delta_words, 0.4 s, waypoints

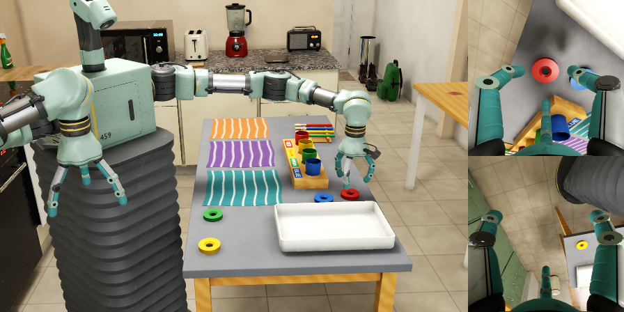R -333 487 900, 0 100 0, 67 0 74, 142, tips 0 -82 147, 71 41 147, -71 41 147. L 348 677 1320, 0 100 0, -49 0 -87, 78, tips 0 47 147, 41 -24 147, -40 -23 147. Base. Camera 739, -1 41 91, 100 3 0

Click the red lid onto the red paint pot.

R right 0 L right 1 down 18 tipaway 0 open 1t500500500i499500500m500500500 B500500500
